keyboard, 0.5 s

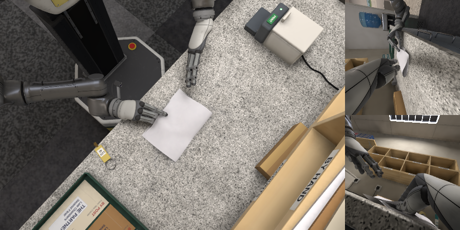R -37 925 218, 92 34 -18, 30 -93 -23, 0, tips 17 40 136, 18 54 135, 7 48 68, -12 47 60. L 127 883 382, 58 64 -50, 65 0 76, 38, tips 30 -105 101, 29 -152 109, 5 -166 110, -19 -156 105. Camera 953, -1 97 23, 100 1 0

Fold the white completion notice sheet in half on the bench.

R> r2 k1 l1 thumb -1 -4 1 index 0 4 1 middle 0 1 1 ring 0 0 1
